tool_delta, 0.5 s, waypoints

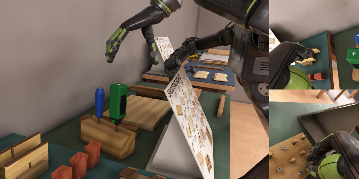R 232 356 1041, 1 100 -10, 17 -10 -98, 3, tips 15 38 125, 24 56 126, 7 56 126, -10 41 66, -21 39 60. L 2 88 631, -1 100 0, 100 1 2, 96, tips 15 12 123, 21 -106 124, 4 -106 125, -13 -107 122, -28 -104 102. Base. Camera 408, 2 26 97, 100 -7 0

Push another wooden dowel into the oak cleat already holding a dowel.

R500500500500500501497t500505499i500498500m500498500r500500498l500500498 L500500500500500500500 B500499500
